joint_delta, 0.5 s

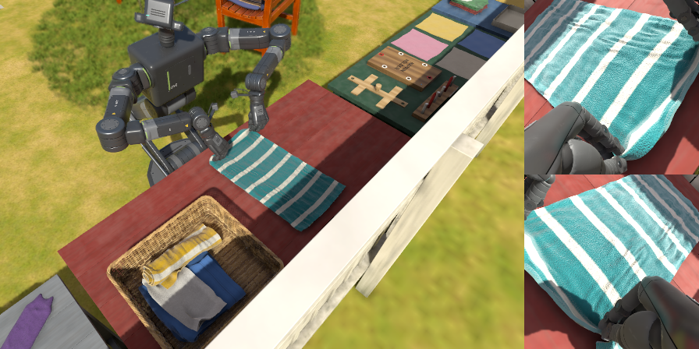R joints 108 43 -99 114 83 -68 55, 458 -108 833, -33 0 -94, 89 34 -31, 0, tips 14 46 125, 22 52 126, 1 50 127, -13 47 122, -28 49 109. L joints 108 43 -100 115 81 -67 57, 451 106 825, -33 0 -94, -89 34 31, 0, tips 18 -36 125, 22 -51 126, 6 -47 125, -13 -47 122, -27 -49 109. Torso joints 173. Base. Camera 1262 -702 1951, -41 45 -79, 72 69 2

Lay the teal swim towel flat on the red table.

R469433504314666445360500t506538479i496475488m504487493r500501500l500501500 L467441515332668437368500t503462480i496522489m499509495r500500500l500499500 T501
